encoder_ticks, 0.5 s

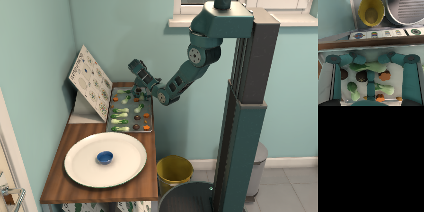R joints 50 29 81 -38 -95 -116, 331 -407 1, 0 0 -100, 55 84 0, 35, tips 0 -23 136, 24 14 136, -23 13 136. Torso joints 601. Base. Camera 300 1148 935, -3 -84 -54, -100 3 1
2619,2377,2974,1615,967,730,35,0,-23,136,24,14,136,-23,13,136,601,0,0,2048

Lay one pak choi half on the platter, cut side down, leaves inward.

2619,2376,2966,1615,971,734,32,0,-18,136,25,14,137,-24,13,137,601,0,0,2048
